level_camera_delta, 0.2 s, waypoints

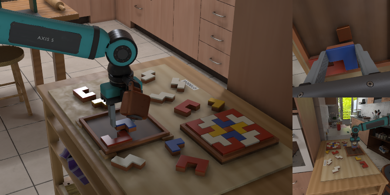R -70 640 1070, 0 100 0, 89 0 46, 50. Camera 704, 0 47 88, 100 0 0

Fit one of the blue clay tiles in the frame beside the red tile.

R500503501500500500494
